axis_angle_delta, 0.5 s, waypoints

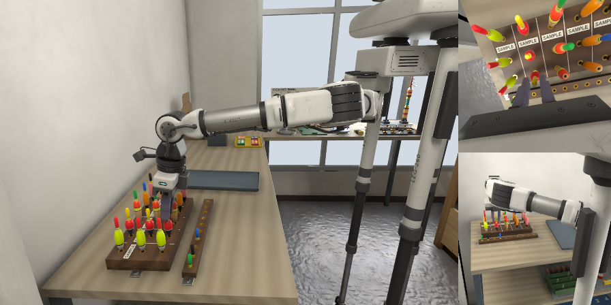R 833 289 104, 17 0 -99, -5 -100 0, 21. Base. Camera 657 866 457, 2 -95 -32, -100 -2 -2

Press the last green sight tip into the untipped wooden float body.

position: -1.7 2.2 3.3; rotation: 0.99 -0.03 -0.09 0.1
base: 0.0 0.0 0.0
